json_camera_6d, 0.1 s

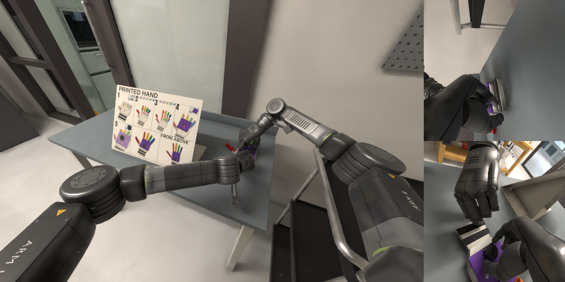R 158 51 643, -3 79 62, -97 13 -21, 22, tips 15 21 124, 15 73 125, 7 44 74, -10 40 66, -22 39 59. L 109 99 599, -18 10 98, -97 13 -19, 6, tips 15 -32 125, 15 -62 125, 6 -44 74, -10 -40 66, -21 -40 60. Base. Head -14 32. Camera 471, 3 -78 -62
{"right": {"position": [0.158, 0.051, 0.643], "rotation": [0.245, 0.604, -0.758, -0.969, 0.131, -0.209], "gripper": 0.022, "thumb": [0.015, 0.021, 0.124], "index": [0.015, 0.073, 0.125], "middle": [0.007, 0.044, 0.074], "ring": [-0.010, 0.040, 0.066], "little": [-0.022, 0.039, 0.059]}, "left": {"position": [0.109, 0.099, 0.599], "rotation": [0.148, 0.986, -0.074, -0.972, 0.132, -0.194], "gripper": 0.006, "thumb": [0.015, -0.032, 0.125], "index": [0.015, -0.062, 0.125], "middle": [0.006, -0.044, 0.074], "ring": [-0.010, -0.040, 0.066], "little": [-0.021, -0.040, 0.060]}, "base": [0.000, 0.000, 0.000], "head": [-0.240, 0.551]}

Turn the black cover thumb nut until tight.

{"right": {"position": [0.157, 0.051, 0.644], "rotation": [0.244, 0.604, -0.759, -0.969, 0.132, -0.207], "gripper": 0.016, "thumb": [0.014, 0.025, 0.124], "index": [0.015, 0.068, 0.125], "middle": [0.007, 0.044, 0.074], "ring": [-0.010, 0.040, 0.066], "little": [-0.021, 0.039, 0.059]}, "left": {"position": [0.108, 0.102, 0.602], "rotation": [0.145, 0.986, -0.082, -0.972, 0.127, -0.200], "gripper": 0.006, "thumb": [0.016, -0.032, 0.125], "index": [0.015, -0.062, 0.126], "middle": [0.006, -0.043, 0.074], "ring": [-0.010, -0.040, 0.066], "little": [-0.021, -0.040, 0.060]}, "base": [0.000, 0.000, 0.000], "head": [-0.240, 0.551]}
